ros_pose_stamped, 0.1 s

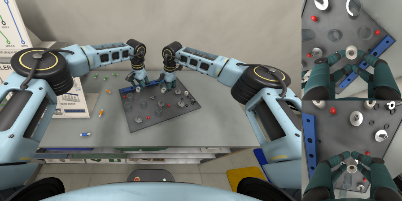R 568 -92 107, 1 0 -100, -83 -55 0, 0, tips 19 -10 128, 19 6 127, -19 19 131, -19 -19 131. L 575 63 115, 0 0 -100, 55 84 0, 22, tips 19 19 131, 19 -20 131, -19 -7 127, -19 7 127. Base. Head 0 52. Camera 130 0 552, 61 0 -79, 0 -100 0
right_pose: {position: {x: 0.5684, y: -0.0924, z: 0.1074}, orientation: {x: -0.881, y: 0.473, z: -0.003, w: 0.001}}
right_gripper: {position: 0.0001}
right_thumb: {thumb_x: 0.0186, thumb_y: -0.0104, thumb_z: 0.1282}
right_index: {index_x: 0.0186, index_y: 0.0059, index_z: 0.1268}
right_middle: {middle_x: -0.0186, middle_y: 0.0193, middle_z: 0.1308}
right_ring: {ring_x: -0.0186, ring_y: -0.0192, ring_z: 0.1307}
left_pose: {position: {x: 0.5749, y: 0.0629, z: 0.1148}, orientation: {x: 0.287, y: 0.958, z: -0.001, w: 0.003}}
left_gripper: {position: 0.0219}
left_thumb: {thumb_x: 0.0186, thumb_y: 0.0185, thumb_z: 0.1309}
left_index: {index_x: 0.0186, index_y: -0.0195, index_z: 0.1310}
left_middle: {middle_x: -0.0186, middle_y: -0.0071, middle_z: 0.1270}
left_ring: {ring_x: -0.0186, ring_y: 0.0071, ring_z: 0.1273}
base: {forward: 0.0000, left: 0.0000, turn_left: 0.000}
head: {pan: 0.000, tilt: 0.908}

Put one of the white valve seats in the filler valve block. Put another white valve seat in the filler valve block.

right_pose: {position: {x: 0.5415, y: -0.1034, z: 0.1418}, orientation: {x: -0.958, y: 0.287, z: 0.001, w: -0.001}}
right_gripper: {position: 0.0002}
right_thumb: {thumb_x: 0.0186, thumb_y: -0.0102, thumb_z: 0.1279}
right_index: {index_x: 0.0186, index_y: 0.0057, index_z: 0.1270}
right_middle: {middle_x: -0.0186, middle_y: 0.0059, middle_z: 0.1263}
right_ring: {ring_x: -0.0186, ring_y: -0.0063, ring_z: 0.1262}
left_pose: {position: {x: 0.5531, y: 0.0527, z: 0.1452}, orientation: {x: 0.453, y: 0.891, z: -0.003, w: -0.002}}
left_gripper: {position: 0.0073}
left_thumb: {thumb_x: 0.0186, thumb_y: 0.0098, thumb_z: 0.1280}
left_index: {index_x: 0.0186, index_y: -0.0049, index_z: 0.1260}
left_middle: {middle_x: -0.0186, middle_y: -0.0062, middle_z: 0.1264}
left_ring: {ring_x: -0.0186, ring_y: 0.0060, ring_z: 0.1267}
base: {forward: 0.0001, left: 0.0001, turn_left: 0.000}
